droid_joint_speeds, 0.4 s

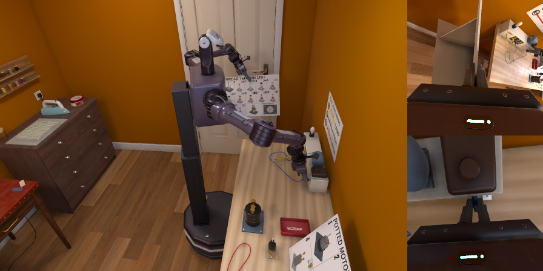R joints 89 59 -121 99 -46 -20 -40, 512 -335 54, 32 -9 -94, -26 -97 0, 10. L joints 82 117 -79 107 -64 38 -88, 366 478 302, 46 -49 -74, -12 -86 50, 3. Torso joints 828. Base. Camera 28 -1349 1095, -2 83 -56, 99 -4 -11

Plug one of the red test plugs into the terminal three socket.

[0.00, -0.01, 0.00, -0.01, 0.00, 0.01, 0.00, 0.76, 0.00, -0.01, 0.00, 0.00, 0.00, 0.00, 0.00, 1.00, 0.000, -0.001, 0.000, -0.001]
